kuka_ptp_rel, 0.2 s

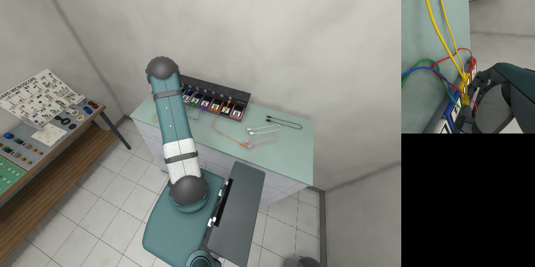R joints 51 50 101 -29 -63, 464 -533 73, -8 -75 -66, 100 -10 -1, 4, tips 16 33 106, 22 59 108, 7 45 63. Torso joints 863. Base. Head -66 55. Camera -31 107 784, 23 -52 -82, -91 -41 0

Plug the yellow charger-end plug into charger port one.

PTP_REL {A1 -1.04, A2 3.40, A3 -9.85, A4 6.66, A5 0.18}
GRIP(0.0)
SET_thumb({thumb_x 0.4, thumb_y 2.8, thumb_z -1.6})
SET_index({index_x 0.8, index_y -2.1, index_z -1.1})
